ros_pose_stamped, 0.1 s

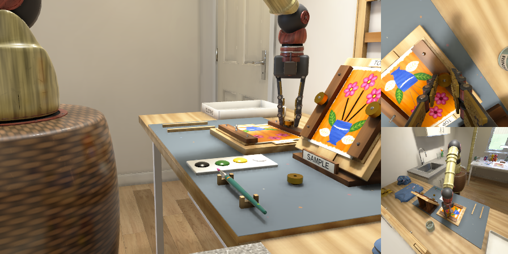R 763 43 72, 1 0 -100, 61 -79 1, 27. Base. Camera -35 -666 270, 53 82 -21, 84 -54 -1
pose: {position: {x: 0.7627, y: 0.0430, z: 0.0718}, orientation: {x: 0.946, y: 0.323, z: 0.004, w: 0.002}}
gripper: {position: 0.0267}
base: {forward: 0.0000, left: 0.0000, turn_left: 0.000}

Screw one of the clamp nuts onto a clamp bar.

pose: {position: {x: 0.7625, y: 0.0436, z: 0.0728}, orientation: {x: 0.988, y: 0.154, z: 0.006, w: 0.000}}
gripper: {position: 0.0417}
